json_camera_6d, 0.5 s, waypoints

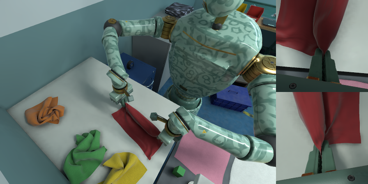R -75 65 674, 4 66 75, -67 58 -47, 3. L 118 205 576, -12 54 83, 67 -57 47, 3. Base. Camera 1405, 4 -61 -79
{"right": {"position": [-0.075, 0.065, 0.674], "rotation": [0.744, 0.483, -0.461, -0.667, 0.580, -0.468], "gripper": 0.003}, "left": {"position": [0.118, 0.205, 0.576], "rotation": [-0.734, -0.614, 0.292, 0.669, -0.575, 0.472], "gripper": 0.003}, "base": [0.000, 0.000, 0.000]}

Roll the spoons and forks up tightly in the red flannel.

{"right": {"position": [-0.068, 0.047, 0.664], "rotation": [0.745, 0.486, -0.457, -0.666, 0.582, -0.466], "gripper": 0.001}, "left": {"position": [0.125, 0.187, 0.566], "rotation": [-0.733, -0.615, 0.291, 0.669, -0.572, 0.474], "gripper": 0.002}, "base": [0.000, 0.000, 0.000]}
